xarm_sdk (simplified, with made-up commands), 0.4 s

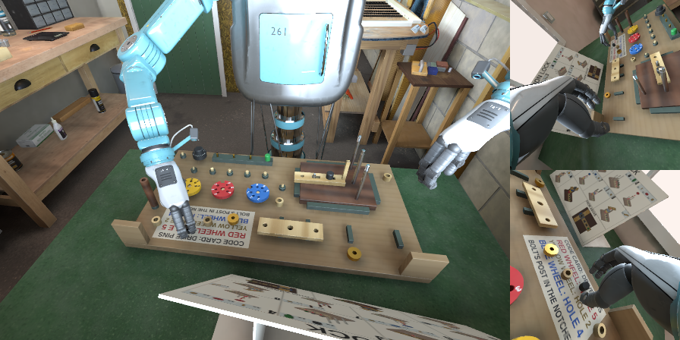R 606 -207 855, 5 3 -100, 87 49 6, 43, tips 15 18 124, 24 75 125, 6 76 125. L 546 278 987, 0 0 -100, -57 82 0, 42, tips 15 -18 125, 24 -75 126, 6 -75 125. Base. Camera 925 5 1306, -74 -12 -66, -14 99 -3
right.set_servo_cartesian([606.3, -206.7, 855.0, 176.6, 0.0, 119.5])
right.set_gripper_position(378)
right.move_thumb(15.1, 17.9, 124.2)
right.move_index(24.2, 75.4, 125.5)
right.move_middle(6.1, 75.6, 125.3)
left.set_servo_cartesian([546.4, 277.7, 986.7, 180.0, 0.0, -145.5])
left.set_gripper_position(368)
left.move_thumb(15.0, -18.4, 124.5)
left.move_index(24.0, -75.0, 125.5)
left.move_middle(6.2, -75.0, 125.3)
base.move(0.0, 0.0, 0.0)

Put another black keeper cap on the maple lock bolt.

right.set_servo_cartesian([606.3, -205.0, 835.2, 176.7, 0.0, 119.5])
right.set_gripper_position(268)
right.move_thumb(15.2, 24.3, 124.3)
right.move_index(24.2, 68.0, 125.5)
right.move_middle(6.1, 68.1, 125.3)
left.set_servo_cartesian([546.3, 277.7, 986.5, 180.0, -0.1, -145.5])
left.set_gripper_position(372)
left.move_thumb(15.1, -18.0, 124.7)
left.move_index(24.2, -74.8, 125.7)
left.move_middle(6.2, -75.5, 125.7)
base.move(-0.1, -0.2, 0.0)
